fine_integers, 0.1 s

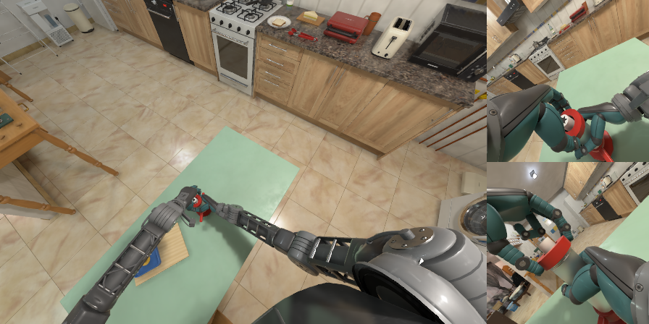R 478 112 919, 19 96 -20, 98 -19 0, 0, tips 16 41 121, 21 60 122, 5 49 123, -12 56 119. L 473 73 995, 1 2 -100, -75 66 1, 51, tips 16 -14 125, 24 -80 125, 6 -80 125, -10 -43 56. Base. Camera 214 -32 1739, 38 -23 -90, -51 -86 0
47782,11248,91937,-15083,-12421,-12345,0,1615,4101,12124,2124,5953,12193,530,4901,12265,-1181,5618,11855,47299,7270,99510,-12901,28499,245,5098,1573,-1366,12454,2422,-7961,12532,591,-7967,12515,-999,-4259,5584,0,0,0

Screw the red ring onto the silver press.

47781,11248,91934,-15090,-12443,-12332,0,1766,6403,11121,2081,5260,12019,463,4347,12003,-1158,5347,11765,47438,7289,99710,-7502,30417,125,3601,1717,-5463,11158,2195,-5903,12131,523,-5831,11901,-1078,-4336,5591,-3,3,1
